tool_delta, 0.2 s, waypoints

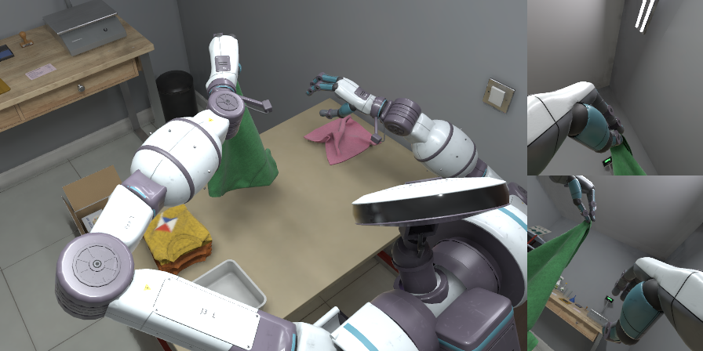R 120 882 1200, -71 53 46, -45 -85 28, 57, tips 22 19 153, 30 96 154, 5 96 154. L -125 645 1098, -9 45 89, 5 89 -44, 0, tips 20 -47 154, 32 -61 155, 6 -61 155. Base. Camera 1307, -4 70 71, 100 5 0

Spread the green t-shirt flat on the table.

R498498500500500500500t500500500i500500500m500500500 L500500500t505470488i497518492m501510495
